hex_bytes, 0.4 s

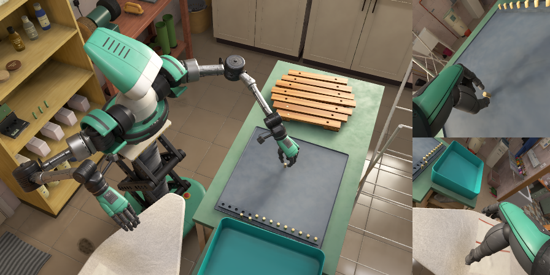R -357 1178 635, 0 100 0, 80 0 -61, 96, tips 15 -12 123, 21 106 124, 4 106 125, -12 107 122, -28 104 102. L 276 1410 993, 0 100 0, -70 0 71, 9, tips 15 -30 124, 15 -64 125, 6 -44 74, -10 -40 66, -21 -39 60. Base. Camera 1449, -5 77 63, 100 6 0

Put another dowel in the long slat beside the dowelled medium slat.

8008008008008008000008008008008008008008008008008008008008008008008017FA84C800800800EDB7FF7D77FF800822800800800800800800800800800800800800800
